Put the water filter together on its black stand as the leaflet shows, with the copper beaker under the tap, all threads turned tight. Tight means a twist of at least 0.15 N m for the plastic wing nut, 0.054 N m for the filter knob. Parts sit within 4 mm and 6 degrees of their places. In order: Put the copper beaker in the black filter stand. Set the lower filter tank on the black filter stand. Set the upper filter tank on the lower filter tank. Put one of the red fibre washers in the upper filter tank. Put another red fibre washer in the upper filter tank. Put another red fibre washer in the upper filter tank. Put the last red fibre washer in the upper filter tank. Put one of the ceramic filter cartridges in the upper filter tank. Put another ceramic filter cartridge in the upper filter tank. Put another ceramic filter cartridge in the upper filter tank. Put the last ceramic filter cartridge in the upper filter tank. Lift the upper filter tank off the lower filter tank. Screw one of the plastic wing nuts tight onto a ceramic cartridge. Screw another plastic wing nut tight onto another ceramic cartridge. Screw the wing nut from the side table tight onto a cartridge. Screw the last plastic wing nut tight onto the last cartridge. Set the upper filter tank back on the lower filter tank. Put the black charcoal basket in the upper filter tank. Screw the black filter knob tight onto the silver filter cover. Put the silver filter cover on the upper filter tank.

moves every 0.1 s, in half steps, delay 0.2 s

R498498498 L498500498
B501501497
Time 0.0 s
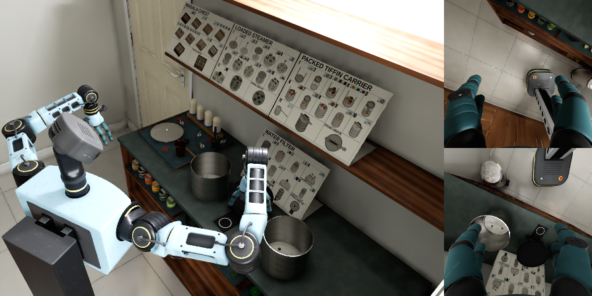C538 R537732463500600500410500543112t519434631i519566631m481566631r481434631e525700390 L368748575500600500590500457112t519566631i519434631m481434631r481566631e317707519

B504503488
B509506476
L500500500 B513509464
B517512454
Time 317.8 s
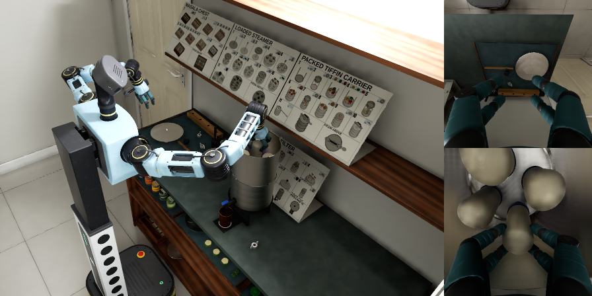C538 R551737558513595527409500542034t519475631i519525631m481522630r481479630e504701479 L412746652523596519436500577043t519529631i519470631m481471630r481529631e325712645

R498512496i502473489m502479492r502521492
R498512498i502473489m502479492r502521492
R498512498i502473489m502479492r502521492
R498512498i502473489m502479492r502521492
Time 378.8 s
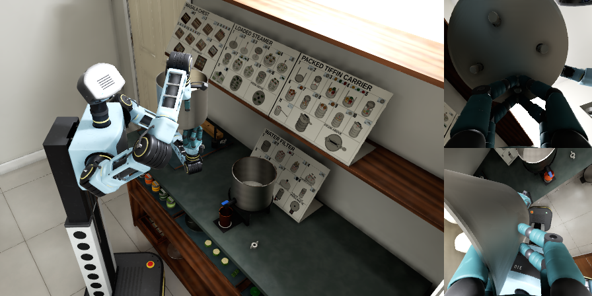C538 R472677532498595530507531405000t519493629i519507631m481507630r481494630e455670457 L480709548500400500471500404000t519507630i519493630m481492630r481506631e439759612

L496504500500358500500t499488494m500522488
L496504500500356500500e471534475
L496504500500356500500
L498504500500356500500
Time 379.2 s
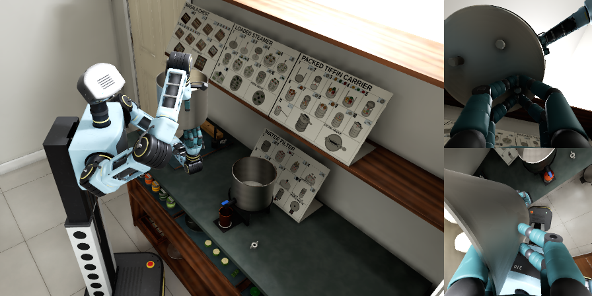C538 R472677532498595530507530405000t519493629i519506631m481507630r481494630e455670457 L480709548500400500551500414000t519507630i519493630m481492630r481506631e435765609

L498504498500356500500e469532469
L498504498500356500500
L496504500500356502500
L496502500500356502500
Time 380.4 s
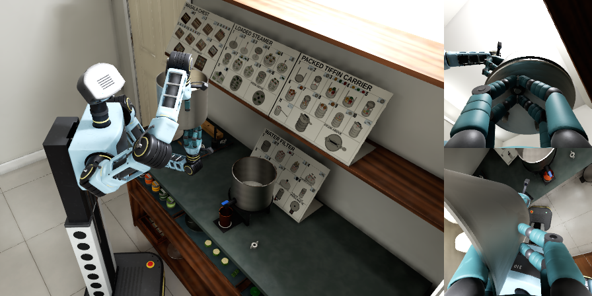C538 R472677532498595530507530405000t519493629i519507631m481507630r481494630e455670457 L480709548499400500513500599000t519507630i519493630m481492630r481506631e417779589

hold
L498504500500480500500
hold
hold
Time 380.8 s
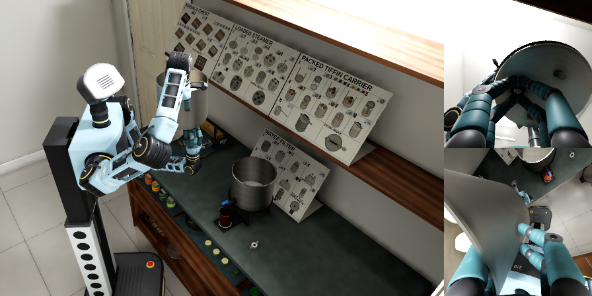C538 R472677532498595530507530405000t519493629i519507631m481507630r481494630e455670457 L480709548500400500453500588000t519507630i519493630m481492630r481506631e412780581

hold
L496502500
R494486498 L496496500
L496492500500508500500
L496492500500550500500e519496529
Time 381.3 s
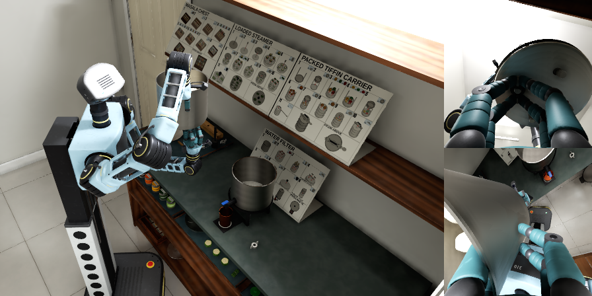C538 R472677532498595530507530405000t519493629i519507631m481507630r481494630e455670457 L480709548500400500451500587000t519507630i519493630m481492630r481506631e412780580

L496494500500596500500e533492551
L496496500500632500500
L498498500500646500500
L498498500500652500500
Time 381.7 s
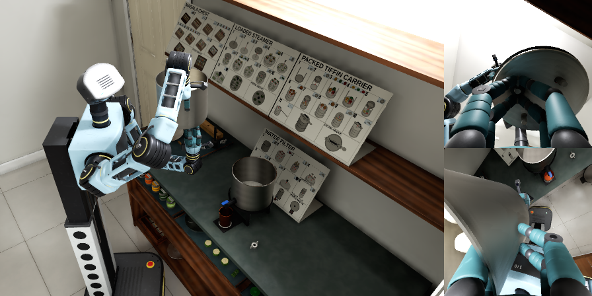C538 R472676532498595531507531405000t519493629i519507631m481507630r481494630e455670457 L480708548500400500482500598000t519507630i519493630m481492630r481506631e414780584

L496498500502652500500e544476561
L496498498502652500500
L494498500502650500500
L496498500500650500500e543468547
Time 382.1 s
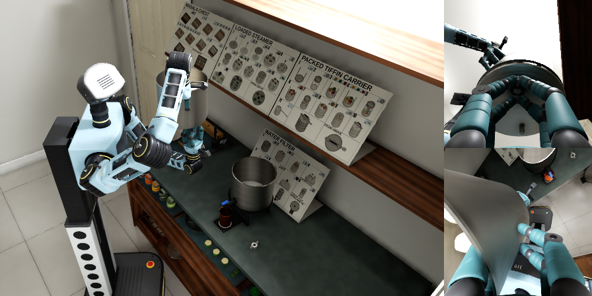C538 R472676532498595531507531405000t519493629i519507631m481507630r481494630e455670457 L480708548500400500564500577000t519507630i519493630m481492630r481506631e421777594

L496498500500652500500
L496498500500652500500
L496498498502652500500i499521488m499522487r499478487
L496498500500650500500e539462531
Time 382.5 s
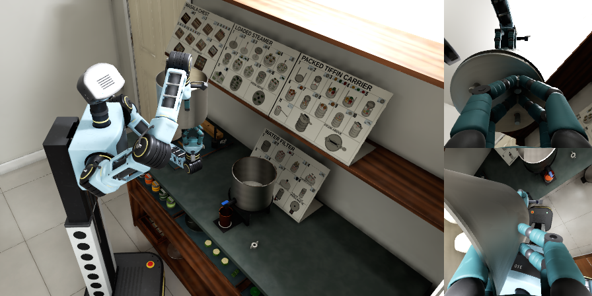C538 R472676532498595531507531405000t519493629i519507631m481507630r481494630e455670457 L480708548500400500600500499000t519507630i519493630m481492630r481506631e428772603

L496498498500650500500
L496498500500650500500
L496498500500652500500
L496498500500652500500e534462517
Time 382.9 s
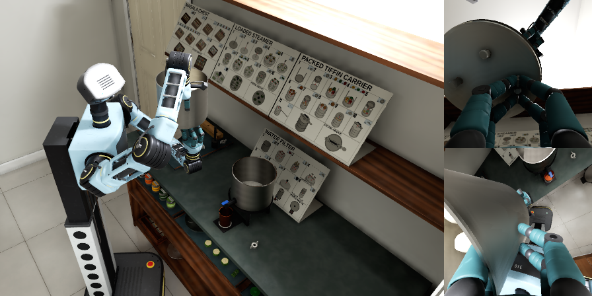C538 R472676532498595531507531405000t519493629i519507631m481507630r481494630e455670457 L480708548500400500562500422000t519507630i519493630m481492630r481506631e434766609

L496498498500652500500
L496498498500652500500
L496498498500652500500e528464509
L496498498500652500500
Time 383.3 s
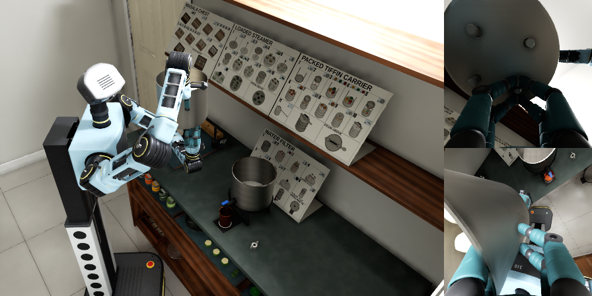C538 R472676532498595531507531405000t519493629i519507631m481507630r481494630e455670457 L480708548500400500479500402000t519507630i519493630m481492630r481506631e438760613

L496498500500650500500
L496498500500650500500e526466503
L496498498500652500500
L496498498500652500500
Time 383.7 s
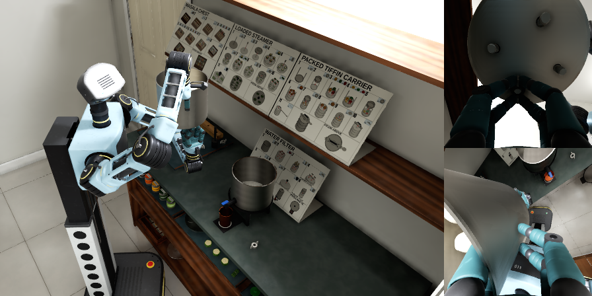C538 R472676532498595531507531405000t519493629i519507631m481507630r481494630e455670457 L480708548500400499411500455000t519507630i519493630m481492630r481506631e442754614

L498498498500652502500e522468501
L496498498500652502500
L496498500500644502500
L496498500500602500500
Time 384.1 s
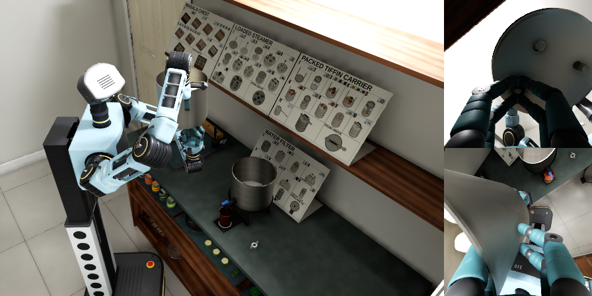C538 R472676532498595531507531405000t519493629i519507631m481507630r481494630e455670457 L480708548500400500409500541000t519507630i519493630m481492630r481506631e446749615

L496498500500554500500
hold
hold
hold
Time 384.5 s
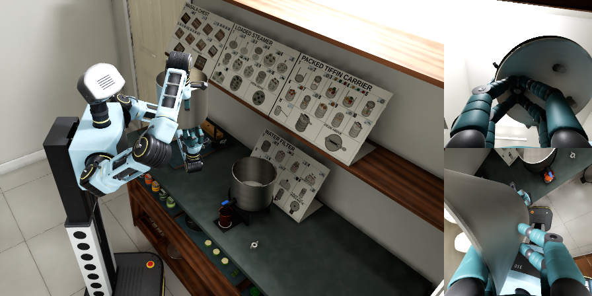C538 R472676532498595531507531405000t519493629i519507631m481507630r481494630e455670457 L480708548500400500444500583000t519507630i519493630m481492630r481506631e448745616

L496504498
L496510498500494500500t501488494i499521488m499522487r499478487
L496510498500458500500e498508494
L496508500500418500500i499521488m499522487r499478487e494514496
L496504500500386500500i499521488m499522487r499478487e490520496
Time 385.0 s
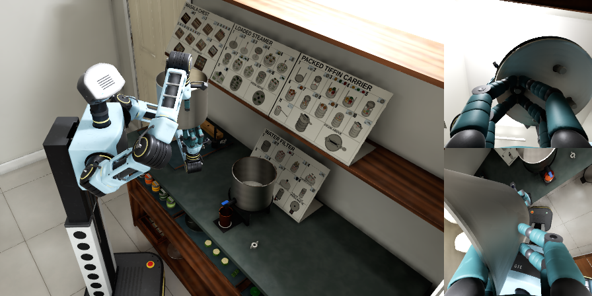C538 R472676532498595531507531405000t519493629i519507631m481507630r481494630e455670457 L480708548500400500444500583000t519507630i519493630m481492630r481506631e448746615

L496504500500374500500
L496504500500370500500
L496504500500370500500
L498504500500370500500e484526494
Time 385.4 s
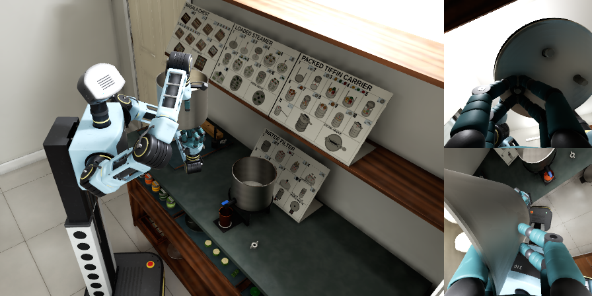C538 R472677532498595530507530405000t519493629i519507631m481507630r481494630e455670457 L480709548500400500409500542000t519507630i519493630m481492630r481506631e447748615

L498504500500370500500
L498502500500370500500
L496504500502370500500
L496504500502370500500e480526491
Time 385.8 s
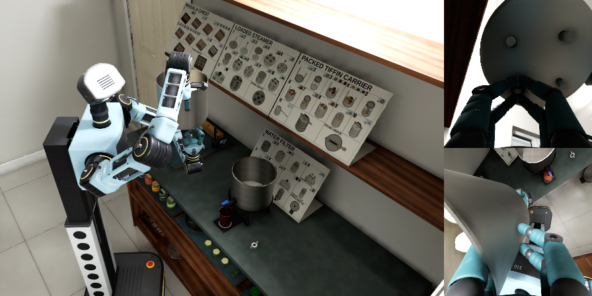C538 R472677532498595530507530405000t519493629i519507631m481507630r481494630e455670457 L480709548500400500405500469000t519507630i519493630m481492630r481507631e444753614

L496504500502368500500
L496504500500368498500
L498504500500370500500
L498504500500370500500e478530485
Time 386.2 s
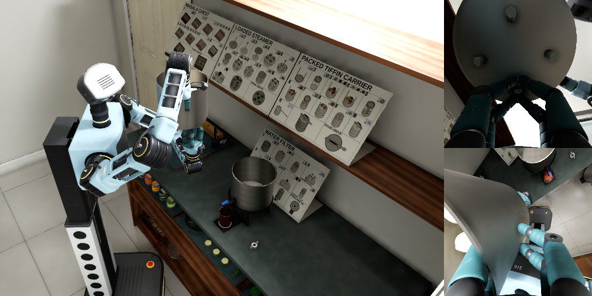C538 R472677532498595530507530405000t519493629i519507631m481507630r481494630e455670457 L480708548500400500452500413000t519507630i519493630m481492630r481507631e440757613

L498504500500372500500
L496504500500382500500
L496502500500394500500
L496502500500404500500
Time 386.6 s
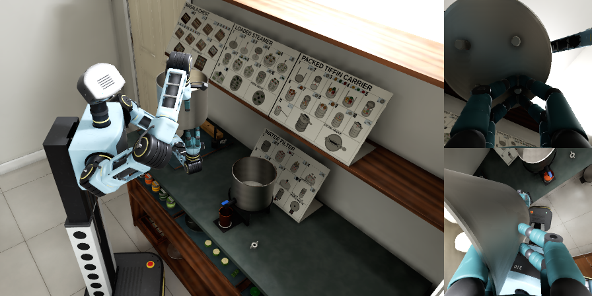C538 R472677532498595530507530405000t519493629i519507631m481507630r481494630e455670457 L480709548500400500524500403000t519507630i519493630m481492630r481506631e437763611

L496504498502408500500e482518485
L496504498502410500500
L498504500500410500500
L498504500500410500500
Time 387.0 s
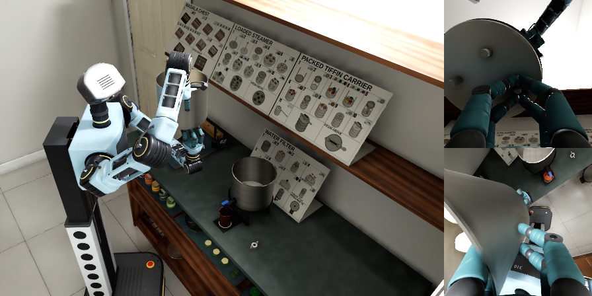C538 R472677532498595530507530405000t519493629i519507631m481507630r481494630e455670457 L480708548500400500574500433000t520507630i519493630m481492630r481506631e433767608

L496504500500410500500
L496504500500410500500e481518481
L496502500500410500500
L498502500500410500500
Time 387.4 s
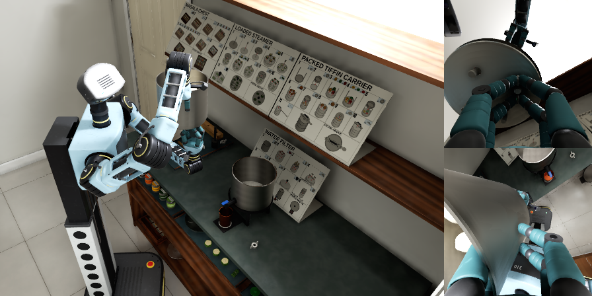C538 R472677532498595530507530405000t519493629i519507631m481507630r481494630e455670457 L480708548500400500598500478000t519507630i519493630m481492630r481506631e429770605

L498504500500410500500
L496504500502410500500
L496504498502408502500e479518473
L496504500500408502500
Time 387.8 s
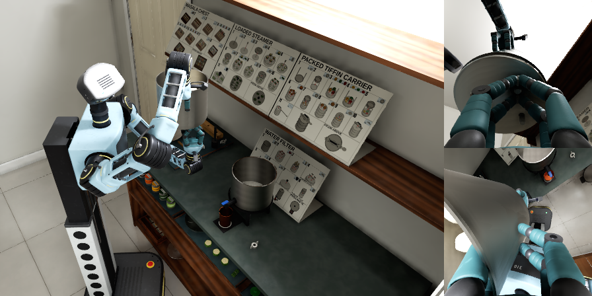C538 R472677532498595530507531405000t519493629i519507631m481507630r481494630e455670457 L480708548499400500596500529000t519507630i519493630m481492630r481506631e426773601

L496502500500410500500
L498502500500410500500
L498502500500410500500
L498504498500410500500e479510465
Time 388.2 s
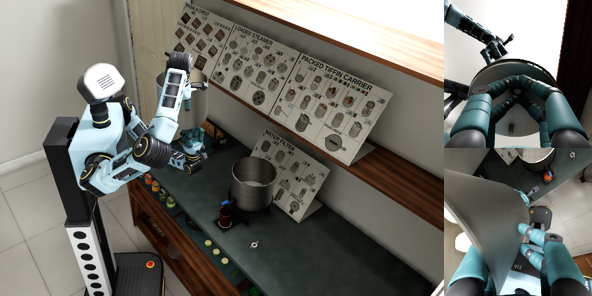C538 R472677532498595530507530405000t519493629i519507631m481507630r481494630e455670457 L480708548500400500568500573000t519507630i519493630m481492630r481506631e422776596

L496504498500410500500
L496504500500410500500
L496504500500410502500
L498502500500408502500
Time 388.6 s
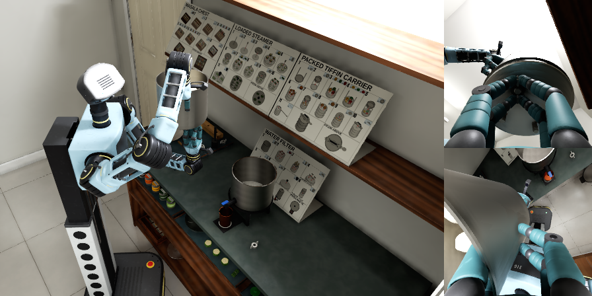C538 R472677532498595530507530405000t519493629i519507631m481507630r481494630e455670457 L480708548499400500523500597000t519507630i519493630m481492630r481506631e418778591

L498502500500414500500e481506463
L498502500500438500500
L496504500500466500500
hold
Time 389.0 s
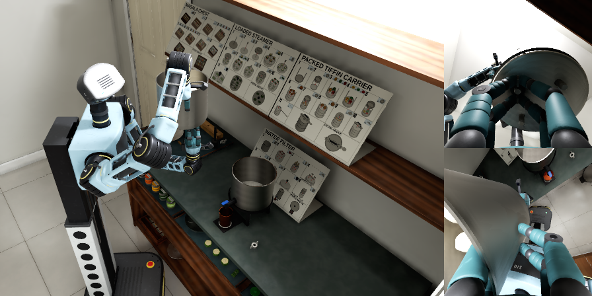C538 R472677532498595530507530405000t519493629i519507631m481507630r481494630e455670457 L480708548500400500472500596000t519507630i519493630m481492630r481506631e414780584

hold
hold
L498496500
L498490500500508500500
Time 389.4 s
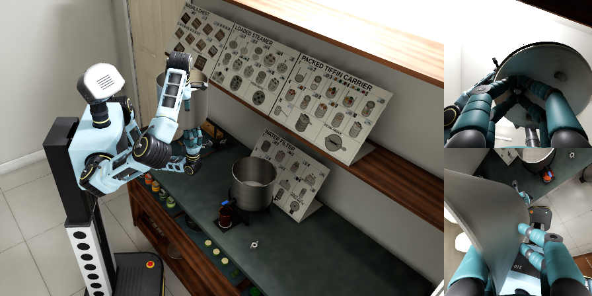C538 R472677532498595530507530405000t519493629i519507631m481507630r481494630e455670457 L480708548500400500458500591000t519507630i519493630m481492630r481506631e413780582

L496490500500548500500
L496492500500596500500e529492547
L496496500500630500500e538486563
L496498502500646500500
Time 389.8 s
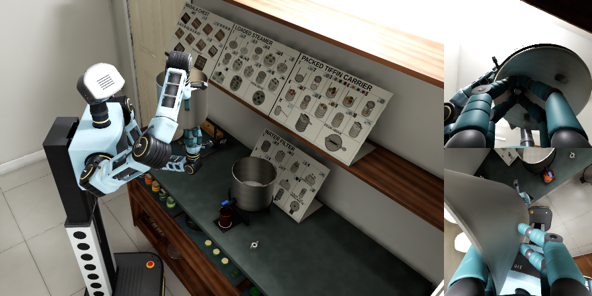C538 R472676532498595531507531405000t519493629i519507631m481507630r481494630e455670457 L480707548500400500471500596000t519507630i519493630m481492630r481506631e414780583

L496498502500648500500
L496498500502650500500
L496498498502648500500
L496498498500650500500e545468551
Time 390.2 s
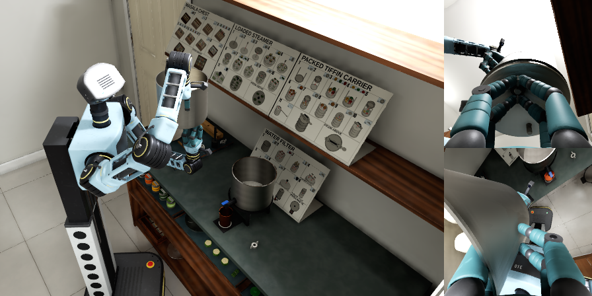C538 R472676532498595531507531405000t519493629i519507631m481507630r481494630e455670457 L480707548500400500552500585000t519507630i519493630m481492630r481506631e420777593

L496498500500650500500t499489495
L496498500500650500500
L496498500500648500500
L496496500500648500500e539464533
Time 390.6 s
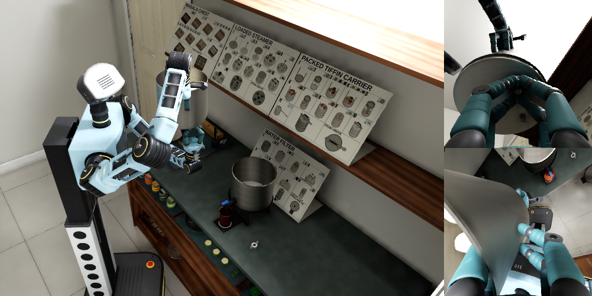C538 R472676532498595531507531405000t519493629i519507631m481507630r481494630e455670457 L480707548500400500599500515000t519507630i519493630m481492630r481506631e427773602

L496496500500648500500
L496496500500650498500
L496498498500650498500
L496498498500650500500e533460519
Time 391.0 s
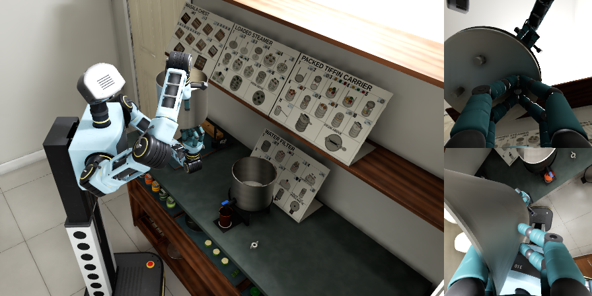C538 R472676532498595531507531405000t519493629i519507631m481507630r481494630e455670457 L480707548501400500575501434000t519507630i519493630m481492630r481506631e432767608

L496498498500650500500
L496498500500650500500
L496498500498650500500
L496498500500648500500e530464509
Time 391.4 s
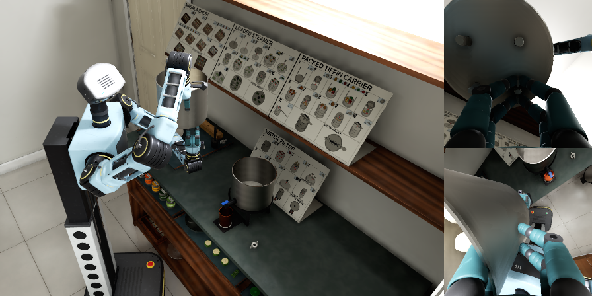C538 R472676532498595531507531405000t519493629i519507631m481507630r481494630e455670457 L480707548500400500497500400000t519507630i519493630m481492630r481506631e438761612

L496496498500648500500
L498496498500648500500
L496496498500650500500
L496498498500650500500e522468503
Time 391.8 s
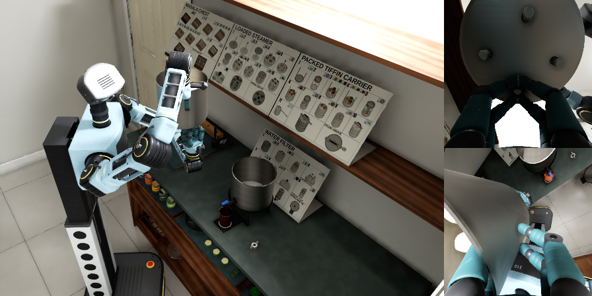C538 R472676532498595531507531405000t519493629i519507631m481507630r481494630e455670457 L480707548500400500421500438000t519507630i519493630m481492630r481506631e442755614

L496498500500650500500
L496498500500650502500
L496498500500650502500e520468501
L496498498500642500500
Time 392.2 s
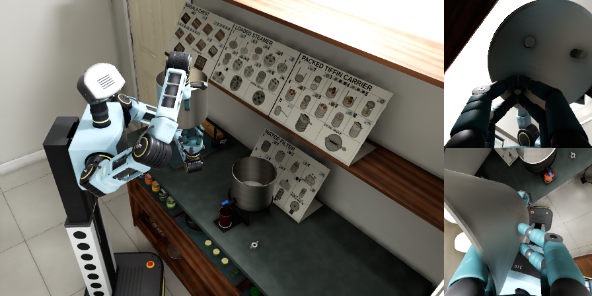C538 R472676532498595531507531405000t519493629i519507631m481507630r481494630e455670457 L480707548500400500402500521000t519507630i519493630m481492630r481506631e445750615

L496498498500602500500
hold
hold
hold
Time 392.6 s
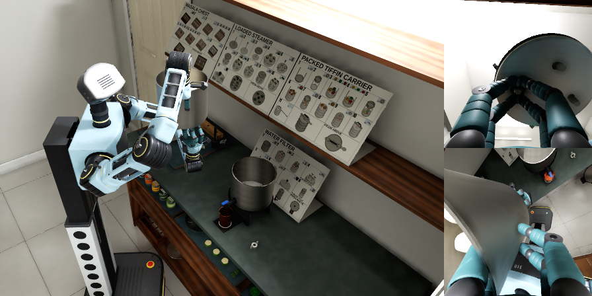C538 R472676532498595531507531405000t519493629i519507631m481507630r481494630e455670457 L480707548500400500442500581000t519507630i519493630m481492630r481506631e448745615

L496498500500500500500
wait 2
L496504498
L496510498500496500500
L496510498500472500500
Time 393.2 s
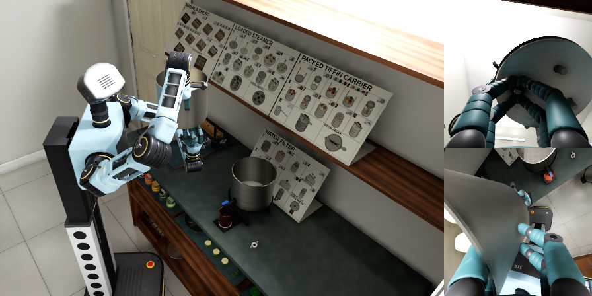C538 R472676532498595531507531405000t519493629i519507631m481507630r481494630e455670457 L480707548500400500445500584000t519507630i519493630m481492630r481506631e448745615

L496508500500444500500
L496504500500422500500e494514498
L496504500500412500500
L496502500500410500500
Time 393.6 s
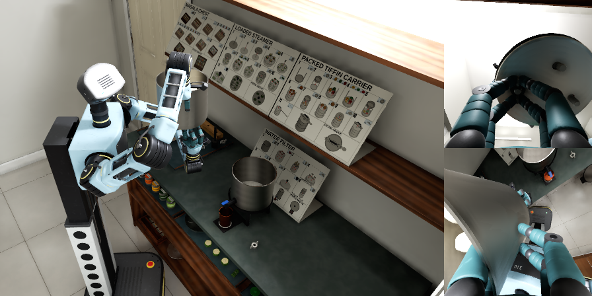C538 R472677532498595531507531405000t519493629i519507631m481507630r481494630e455670457 L480708548500400500435500576000t519507630i519493630m481492630r481506631e448746615

L496502500500410500500
L498502500500410500500
L498504500500410500500e490516496
L498504500500410500500
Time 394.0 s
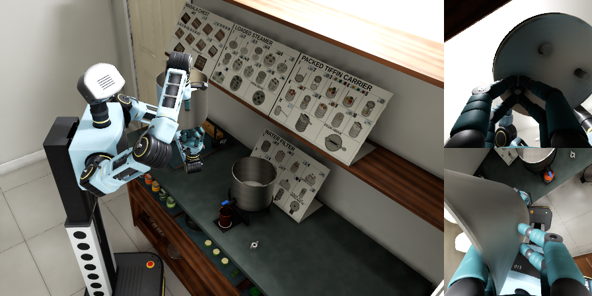C538 R472677532498595531507531405000t519493629i519507631m481507630r481494630e455670457 L480708548500400500406500535000t519507630i519493630m481492630r481507631e446749615

L496504500500410500500
L496504498502410500500
L496502500500410500500
L496502500500410500500e488518494
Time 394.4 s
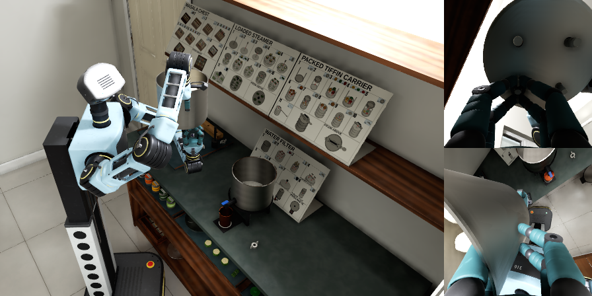C538 R472677532498595531507531405000t519493629i519507631m481507630r481494630e455670457 L480708548500400500401500483000t519507630i519493630m481492630r481507631e444752614

L498502500500408500500
L498504500500408500500t500488494i499520489m499522487r499477486
L498504500502410500500
L496504500500410500500
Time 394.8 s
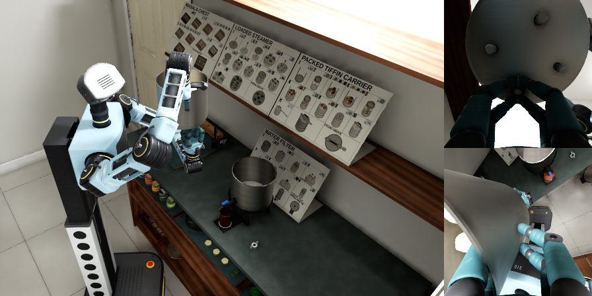C538 R472677532498595531507531405000t519493629i519507631m481507630r481494630e455670457 L480708548500400500423500437000t519507630i519493630m481493630r481507631e442755614

L496502500500412500500e488518494
L496502500500428500500i499521488m499520488r499475486
R496490498508500500500 L496498500500522500500
hold
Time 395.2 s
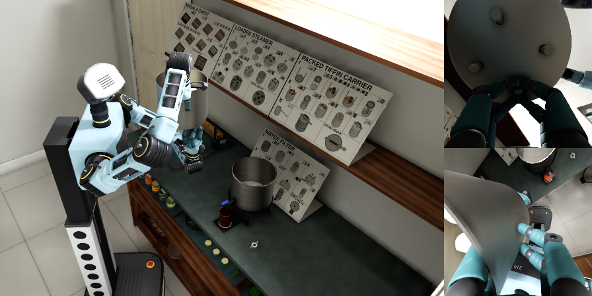C538 R472677532498595531508531405000t519493629i519507631m481508631r481495630e455670457 L480708548500400500464500407000t519507630i519492630m481494630r481508631e440759613

hold
L496500500500512500500i499519490m499522487r499477486
Li499518490m499523487r499479487
R494490496 Lt500489495i499514493m499519490r499483490
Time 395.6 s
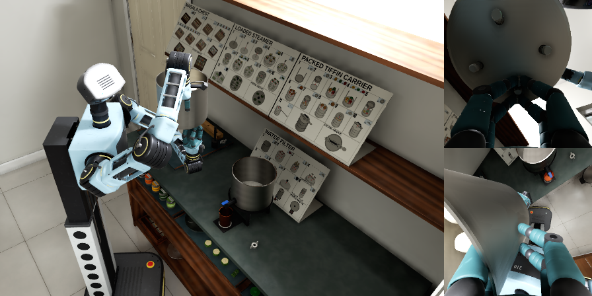C538 R472677532498595530508530405000t519493629i519507631m481507630r481494630e455670457 L480708548500400500456500410000t519509630i519494630m481491630r481505631e440758613

Lt500496499i500506498m500508497r500493497
Lt500501500i500499500m500499500r500501500
Lt500503500i500497500m500497500r500503500
Lt500504500i500495500m500495500r500505500
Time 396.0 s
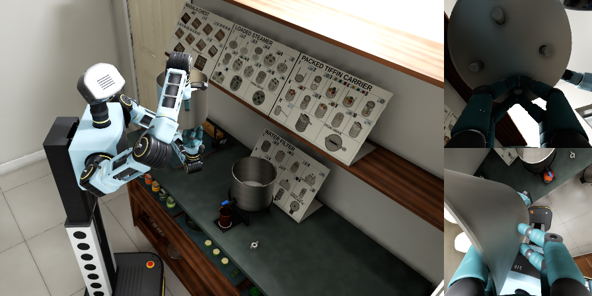C538 R472677532498595531507531405000t519493629i519507631m481507630r481494630e455670457 L480708548500400500455500411000t518509631i519494630m481491631r481506631e440758613

Lt500510500i500488500m500490500r500513500
Lt500511500m500492500
Lt500506500r500508500
Lt500501500m500498500
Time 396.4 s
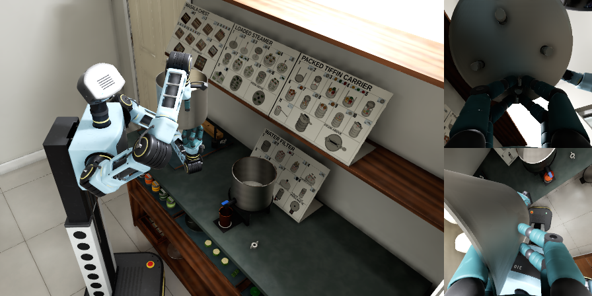C538 R472677532498595530508530405000t519493629i519507631m481508630r481495630e455670457 L480708548500400500455500411009t518515631i519489630m481486631r481511631e440758613

L496498498t500498500i500498501
hold
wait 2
L496512500
L494528502502500498500
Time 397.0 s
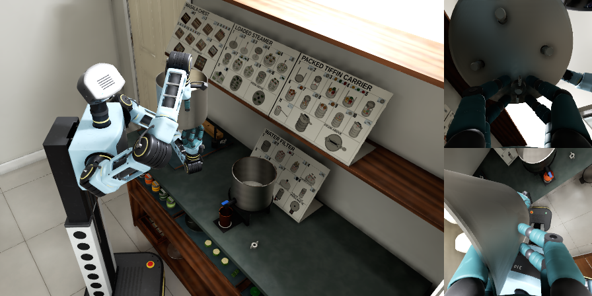C538 R472677532498595530508530405000t519493629i519507631m481508630r481495630e455670457 L480708548500400500455500411023t518520631i519480631m481481631r481519631e440758613

L494552512506496496500
L491572528512488492500
L486592558526476485500
L480602583539466477500
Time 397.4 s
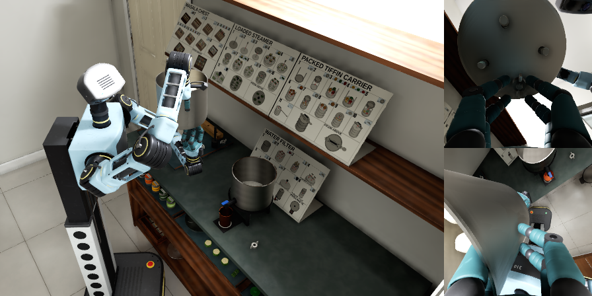C538 R472677532498595530508530405000t519493629i519507631m481508630r481495630e455670457 L480714549499400498456502410023t518520631i519480631m481481631r481519631e439759613

L475604607551458469500
L470598623559452466500
L468592633571450462500e437434606
L470590641581448460500e433422602
